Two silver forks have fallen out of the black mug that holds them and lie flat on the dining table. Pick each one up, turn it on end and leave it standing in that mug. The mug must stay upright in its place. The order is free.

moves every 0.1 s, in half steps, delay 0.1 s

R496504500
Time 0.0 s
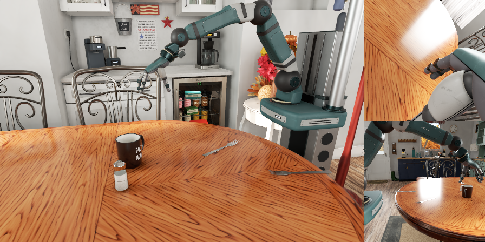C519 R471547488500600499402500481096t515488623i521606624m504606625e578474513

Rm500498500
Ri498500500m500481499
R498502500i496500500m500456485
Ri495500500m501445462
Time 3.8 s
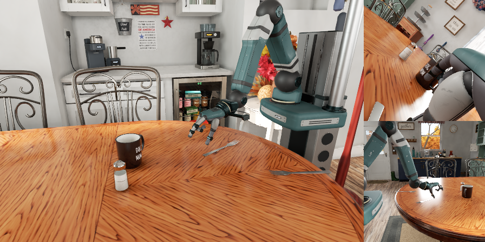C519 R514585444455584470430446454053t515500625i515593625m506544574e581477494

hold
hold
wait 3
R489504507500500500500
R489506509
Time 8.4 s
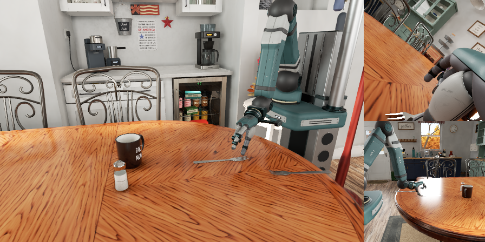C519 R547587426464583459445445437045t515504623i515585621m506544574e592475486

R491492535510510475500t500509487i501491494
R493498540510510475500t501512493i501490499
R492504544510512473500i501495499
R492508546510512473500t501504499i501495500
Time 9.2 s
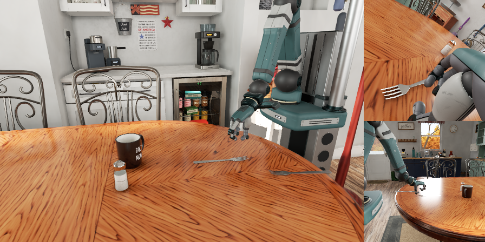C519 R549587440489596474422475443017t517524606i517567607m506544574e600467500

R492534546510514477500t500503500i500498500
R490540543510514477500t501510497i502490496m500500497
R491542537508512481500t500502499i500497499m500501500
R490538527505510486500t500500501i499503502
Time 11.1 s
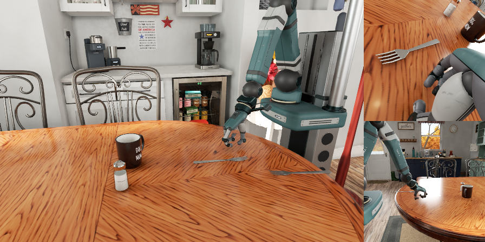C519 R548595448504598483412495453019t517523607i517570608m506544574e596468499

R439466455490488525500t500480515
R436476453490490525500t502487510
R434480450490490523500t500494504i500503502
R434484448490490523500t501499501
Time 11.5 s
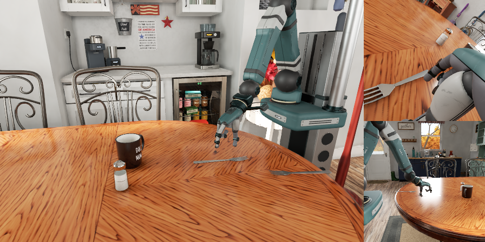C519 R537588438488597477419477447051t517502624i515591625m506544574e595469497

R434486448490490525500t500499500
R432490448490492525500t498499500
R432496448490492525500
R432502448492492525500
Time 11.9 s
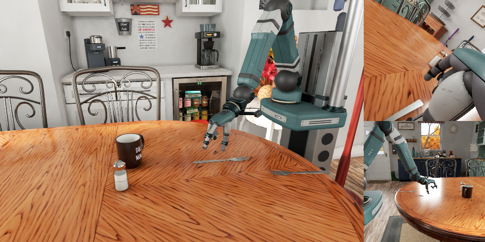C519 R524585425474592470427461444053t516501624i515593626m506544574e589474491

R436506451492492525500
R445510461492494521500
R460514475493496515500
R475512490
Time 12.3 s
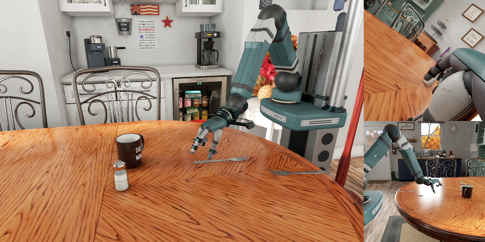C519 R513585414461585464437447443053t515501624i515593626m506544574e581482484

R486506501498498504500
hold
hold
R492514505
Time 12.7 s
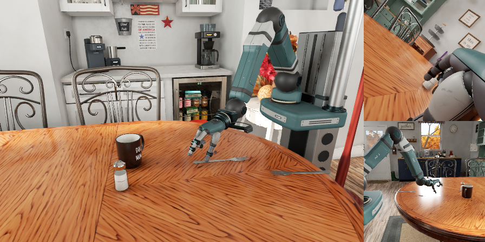C519 R512586413459583463439444444053t515501624i515593626m506544574e579484482

R493522509
R489520533500504498500
R485510563500508500500
R485504579500510500500
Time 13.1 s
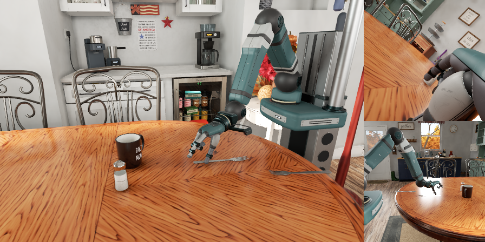C519 R512589416458583463438445445053t515501624i515593626m506544574e578485482

R491504582500510500500
R502504578500510498500
R510504577500508500500
R511502563500506500500
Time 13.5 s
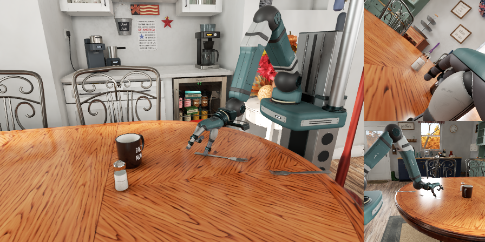C519 R513589431456583466434444450053t515501624i515593626m506544574e578482487

R510504547500504500500
R502504528
hold
Rt500499500
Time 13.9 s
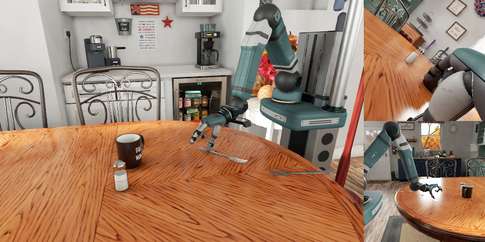C519 R515589439454583468433444452053t515501624i515593626m506544574e579480490

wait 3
R494504505
R496504506
hold
hold
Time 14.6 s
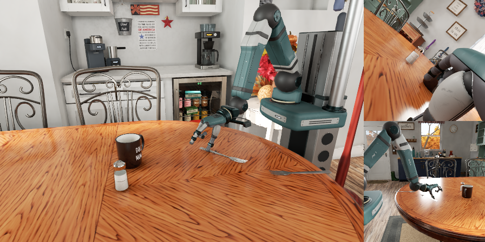C519 R516589439455583468433444451053t515501625i515593626m506544574e579480490

hold
R494492505t501505498i500493494
R496482504500500498500t501510491i500489488
R502478502505498490500t500512485i501487483
R510484501511496483500t500510484i501490487
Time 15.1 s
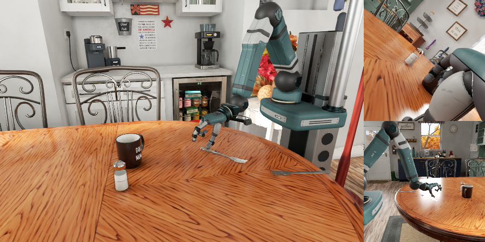C519 R516586439455584468432445451039t516509620i515583617m506544574e580479491

R518490499514496479500t501510490i501490494
R522498500514496479500t501511495i501490498
R524506498514494479500t501509499i501495500
R526510496516494477500t501508499i501495500
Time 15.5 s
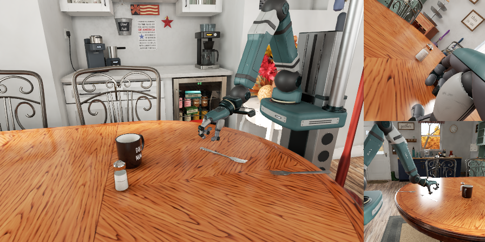C519 R522585438468592475427460445020t517522607i517570608m506544574e587473495

R528514496516494477500t500500499i501496498m500500499
R528516498516494479500t500498500i500497500m500500499
R528522496516494479500t500500501m499500500
R526526496516494479500t501503500m500500501
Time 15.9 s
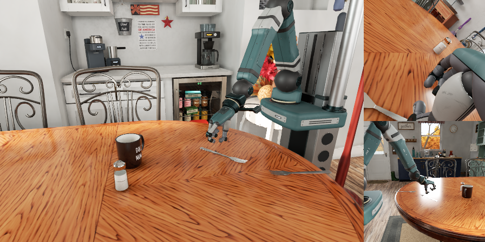C519 R530587436483597485425477438016t517524606i518566607m506544574e591471496

R526536496516494479500t500503499i500496499m500500501
R524542498516494479500t501509496i502490496m501500497
R516542499513494483500t500501500i500501500m500501500
R508536503509496489500i499504501m500500501
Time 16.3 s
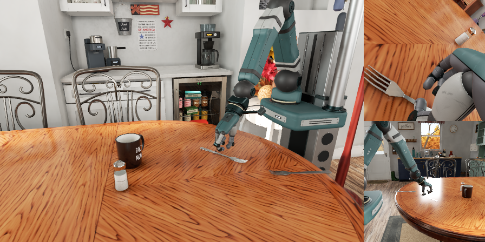C519 R537594435497600496425495434006t518530605i518560606m506543573e591472493

R500524504
hold
hold
hold
hold
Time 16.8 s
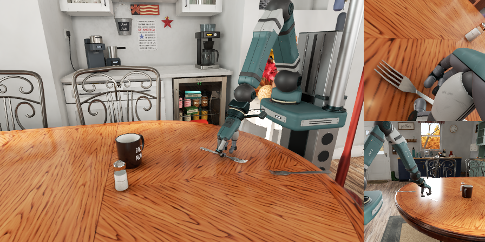C519 R539598434500600499426499433012t517528606i517566607m506543575e590474490

hold
R487502509
hold
R489502509500500498500
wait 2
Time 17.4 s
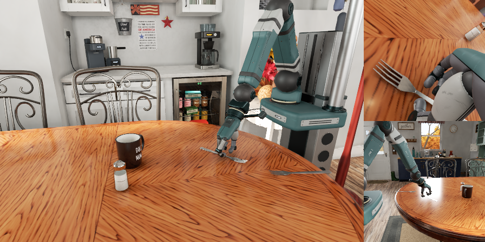C519 R539598435501600499426500433012t517528606i517566607m506543575e590474490

R489504507
R488508505
R486512503
R486512505
R487512507
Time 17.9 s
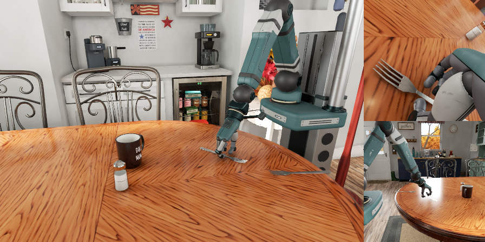C519 R538599434501600499426500433012t517528606i517566607m506543575e589475490

R489512507
R489514507
R491516507
R491502507
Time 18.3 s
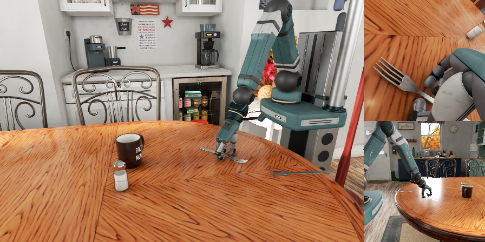C519 R538600434501600499426500433012t517528606i517566607m506543575e588475489

hold
R489504507i500500501
hold
hold
hold
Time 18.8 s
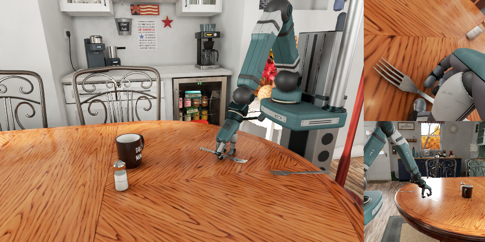C519 R538600434501600499426500433012t517528606i518566607m506543575e588475489

R491504507t500505500i500495500
hold
hold
Ri500496500
Rt500501500i500496501
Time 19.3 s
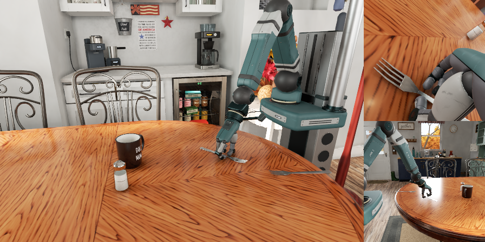C519 R538600434501600499426500433006t517532606i518562607m506543574e588475489

Rt500502500i500496500
R491506507t500503500i500495500
Rt500503500i500495500
Rt500503500i500496500
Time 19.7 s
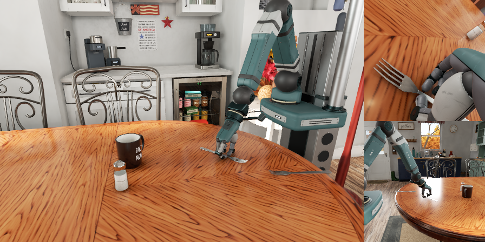C519 R538600434501600499426500433001t517534606i518558607m506543574e588475489

Rt500503500i500496500
Rt500503500i500496500
Rt500500499i500499499m500500499
R491506509t501501498i501497498m500500497
hold
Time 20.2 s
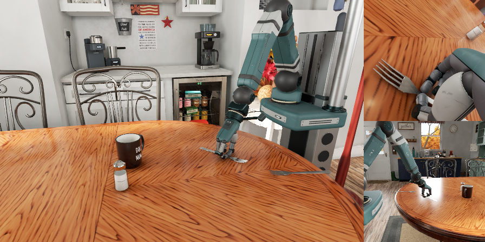C519 R538600434501600499426500433000t517537607i519555608m506543574e588475489

R489504509t501503499i501496499m500500497
Rm500500497
Rm500500497
Rt500504498m500500497
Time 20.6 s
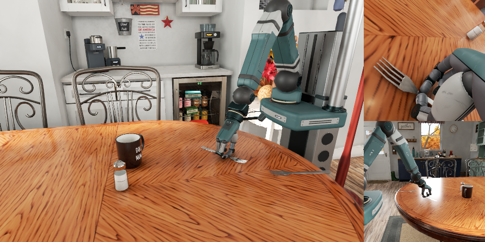C519 R538600434501600499426500433000t518536606i519554608m506543570e588475489

Rm500500497
R489500507
R489494507m500500497
R489486507
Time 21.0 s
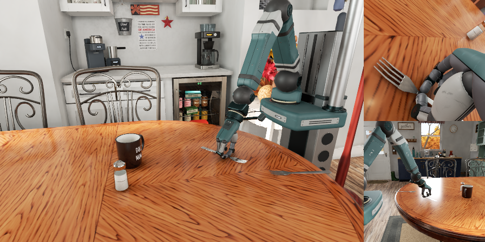C519 R538600434501600499426500433000t518536606i519554608m506544567e588475489

R489476507
R489468507
R489462507
R487454507496502500500
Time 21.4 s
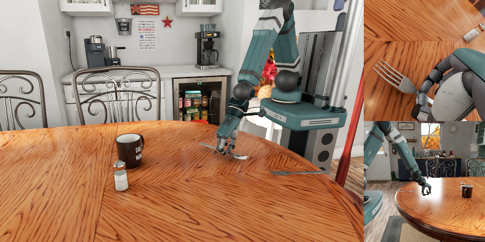C519 R538595434501600499426500433000t518536606i519554608m506543565e591473492

R481446508490512497500
R471436508482522495500
R455426506474532494500
R443422505470536494500
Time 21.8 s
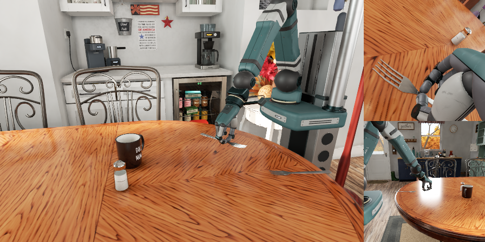C519 R536584434502600493420497439000t518536606i519554608m506543565e596469497

R435426505468538493500
R429432504468538493500
R423438504466538493500
R417444503464538495500
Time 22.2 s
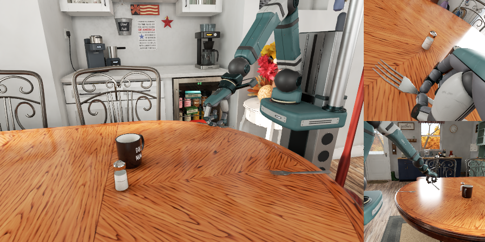C519 R526568432501596471407490464000t518536606i519554608m506543565e599466503

R413448503464536495500
R409452503464534495500
R405456502462534497500
R404458502462532497500
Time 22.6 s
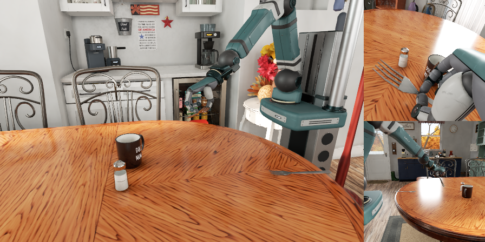C519 R510556430494586449401489492000t518536606i519554608m506543565e596467503

R400462502460532497500
R398464502460530497500
R394470501458530499500
R390474501456528498500
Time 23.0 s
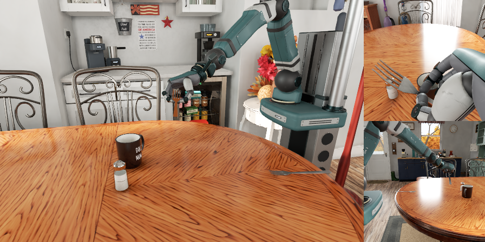C519 R491546427483569430402493517000t518536606i519554608m506543565e589471501

R388478499456526498500
R384484498456524498500
R382490498454522500500t500503499i500496497m500501500
R388496499458520501500
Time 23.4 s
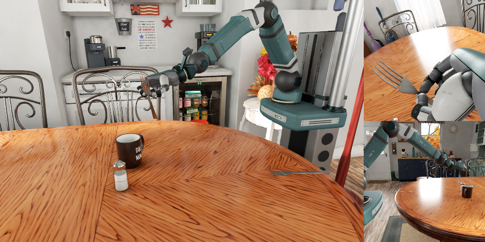C519 R469540425469546417407503536000t518536606i519554608m506543565e577478497

R408502500466514501500
R438504503476510500500
R467504505488504501500
R485504507
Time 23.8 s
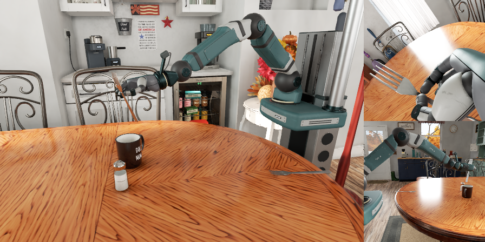C519 R451539423460525412411514544000t517536607i519553607m506544565e566489493

hold
hold
R494504503500500500500
hold
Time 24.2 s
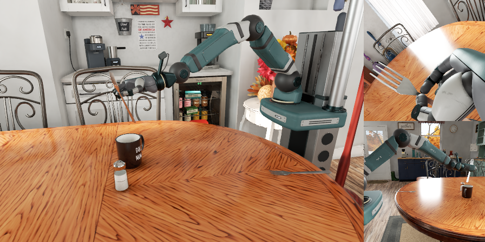C519 R450539424459524412412514545000t517536607i519553607m506544565e565490493

R496502502
R498502500
Rt501504497i500498499
hold
hold
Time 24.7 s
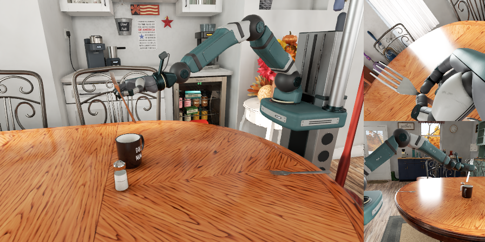C519 R451539423459523412411514544000t518536607i519553607m506544565e566490493

R480528500493504491500
R466554495483506483500
R466576497483508483500
R476580502489506489500
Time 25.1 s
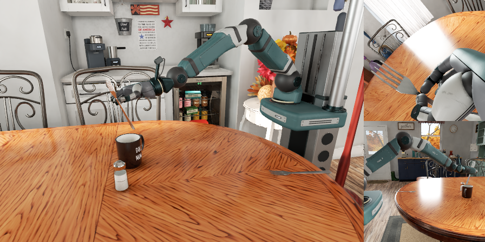C519 R447545422458520411414523546000t518536607i519553607m506544565e563493491

R485582509493504493500
R489582509
R493574509498502498500
R495560508
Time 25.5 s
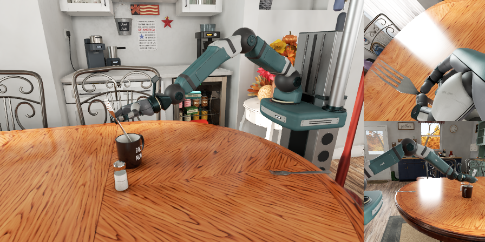C519 R445561423457518412416529547000t518536606i519553607m506544565e558502489

R496548506
R496534504
R496520504
hold
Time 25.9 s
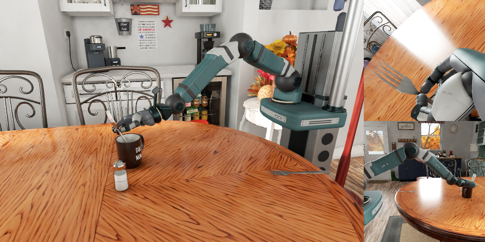C519 R446569423457518412417529547000t518536606i519553607m506544565e555506488

hold
hold
Rt500502499i500499500
R496504504t499500500i500499500
Rt500498500i500502500
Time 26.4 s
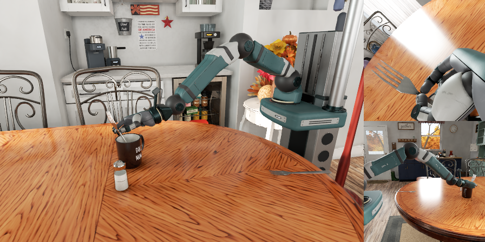C519 R446570423457518412417529547000t518536606i519553607m506544565e555507488

R498502504t500495500i499504499
R509492513t500490501i498512500m500500502
R526482522504498502500t500493501m500501504
R548474526510496505500t500497500m500499506
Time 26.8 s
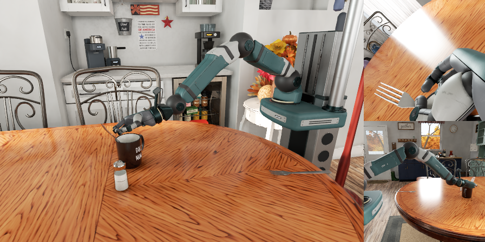C519 R447569424457518412417529547006t517531607i518558607m506544565e556505488

R570474522518492505500m500500506
R595478512526484506500m500499505
R614486503533480509500
R621494494537474511500
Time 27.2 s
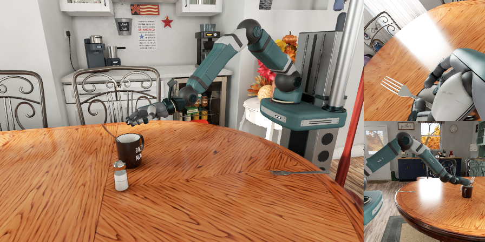C519 R461564428461526412413521545012t517528607i517566607m506544572e564492492

R623500488539472513500m500500501
R624506484539470513500
R624510482539468511500
R624512480539466511500
